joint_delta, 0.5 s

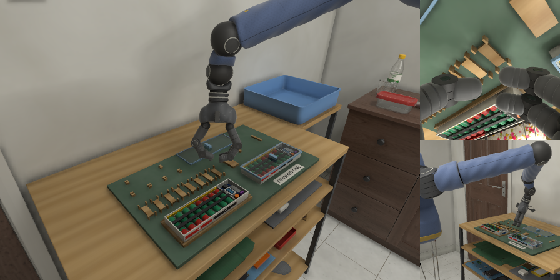R joints 110 36 -125 100 -57 30 -67, 743 -174 69, -22 25 -94, -76 -65 0, 15, tips 0 -20 159, 15 18 160, -15 18 160. Torso joints 638. Base. Camera 288 308 520, 61 -61 -50, -70 -71 1

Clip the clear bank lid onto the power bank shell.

R504447488416414424115501t500500500i500500501m500500500 T499 B500500500
